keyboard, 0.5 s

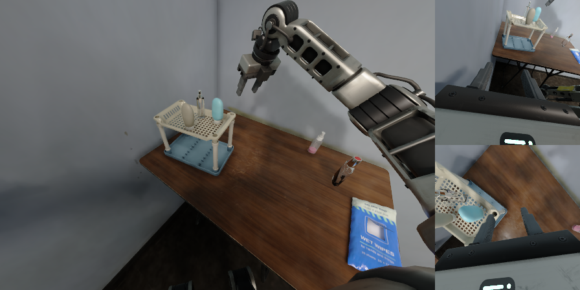R 105 213 507, -17 92 36, 91 1 41, 54. L -492 244 111, 56 38 74, 80 0 -60, 60. Base. Head -11 43. Camera 505, 0 69 73, 100 0 0

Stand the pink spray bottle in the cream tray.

R> d111 f41 s7 e13 z3
